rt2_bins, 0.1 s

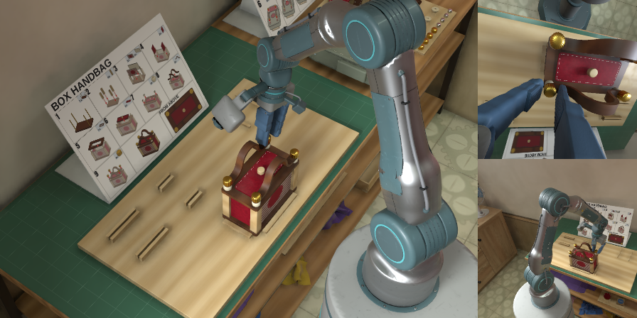R 478 -58 170, 0 15 -99, -3 99 15, 26. Camera -260 774 1404, 45 -46 -76, -71 -70 0

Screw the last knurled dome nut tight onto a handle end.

0 126 127 128 127 129 170 181
